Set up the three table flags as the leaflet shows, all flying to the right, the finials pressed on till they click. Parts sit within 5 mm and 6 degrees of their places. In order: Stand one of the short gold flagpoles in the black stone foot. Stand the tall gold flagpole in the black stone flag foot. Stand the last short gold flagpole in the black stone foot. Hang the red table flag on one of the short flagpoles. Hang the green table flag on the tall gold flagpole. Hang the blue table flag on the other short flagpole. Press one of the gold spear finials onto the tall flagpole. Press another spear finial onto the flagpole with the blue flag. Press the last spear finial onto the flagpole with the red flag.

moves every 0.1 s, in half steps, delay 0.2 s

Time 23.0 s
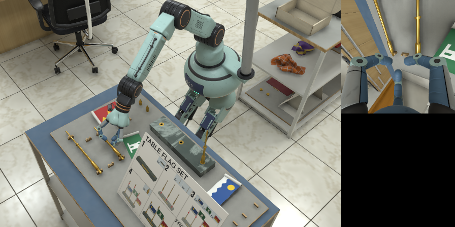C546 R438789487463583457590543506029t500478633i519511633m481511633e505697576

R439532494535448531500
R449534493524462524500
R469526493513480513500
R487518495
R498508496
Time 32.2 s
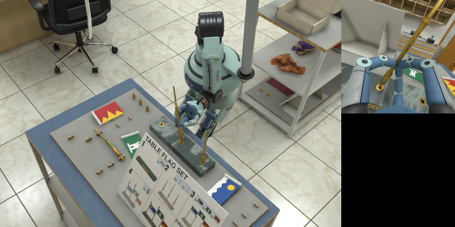C546 R512780504436497424425522562004t500486633i506506633m494505633e542696561

R515500484522500516500
R514500482522500518500
R509508487515500513500
R505518493509498507500
R504524498
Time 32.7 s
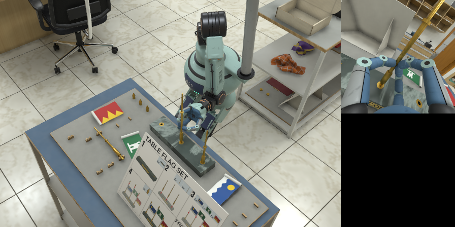C546 R515781501435501424424503565004t500486633i506505633m494505633e544695561

R500522500
R500512500
hold
hold
hold
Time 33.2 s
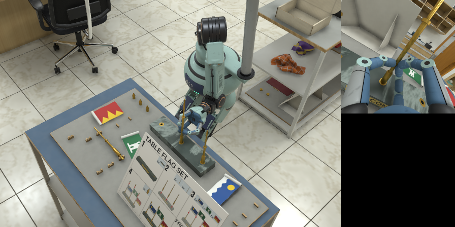C546 R515785500436501423423501564004t500486633i506505633m495505633e545699559

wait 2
R500502500t500509494i490492490m510492490
Rt500502497i499497495m501497495
Rt500495499i509503499m490503499
Rt500492500i513506500m486506500
R500500502t500491502i513506502m487506501
Rt500495501i507504501m493504501
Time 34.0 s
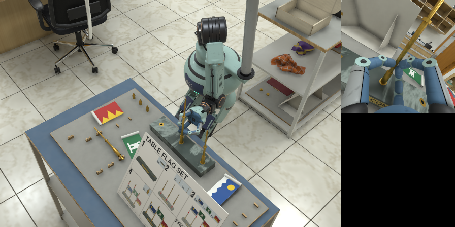C546 R515785500436501423423501564020t500480632i514509631m485509632e545699558

Rt500499500
hold
hold
hold
R504500502
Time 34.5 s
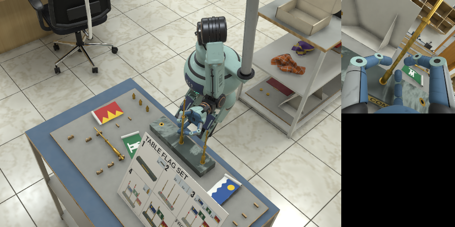C546 R515785501436501423423501564029t500478632i519511632m481511632e545699559

R507500507
R512500519504502502500
R520498534511502507500
R510498541532500519500
R484496538558500534500
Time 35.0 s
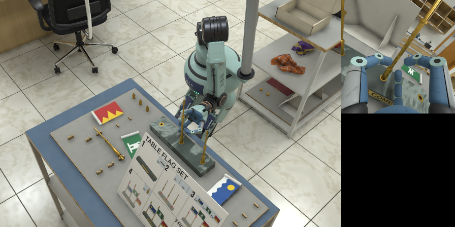C546 R518785505435503424424497565029t500478632i519511632m481511632e547698559

R461498532577496543500
R454500525581490542500
R451500515581482542500
R450498505576476539500
R445496497574468539500
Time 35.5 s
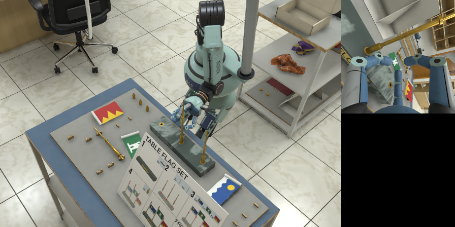C546 R507786512436528429436429529029t500478632i519511632m481511632e540685572

R439490490572462539500
R435484488568456539500
R431478489566450540500
R429478491564446542500
R431480491563442542500
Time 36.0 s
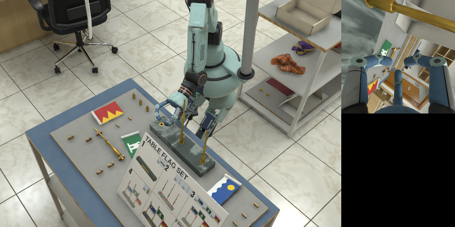C546 R492783510446548431468412464029t500478632i519511632m481511632e530674590

R435484488560440540500
R434488486560436540500
R434494485560432540500
R434500483560432538500
R438504486556434533500
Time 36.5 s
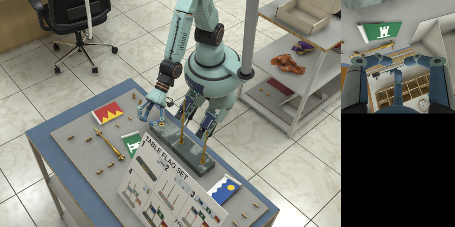C546 R474779506462567437536448423029t500478632i519511632m481511632e524673597

R445506489549436529500
R449508493545438526500
R447512493547430525500
R445516493549422527500
R447520493549416529500
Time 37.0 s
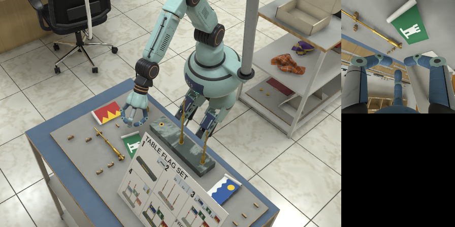C546 R459781503474584453587499450029t500478632i519511632m481511632e516679591

R453524493547414527500
R457530492547412525500
R461534492542414522500
R465538491538424516500
R471542495529440511500
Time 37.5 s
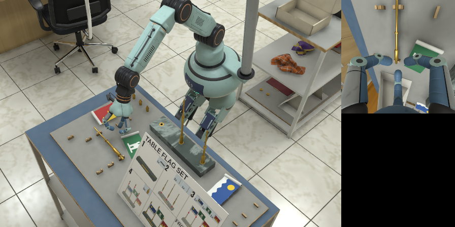C546 R445790501481595477587528542029t500478632i519511632m481511632e506693580

R481534496517466506500
R492524497
R498512498
R500504500
hold
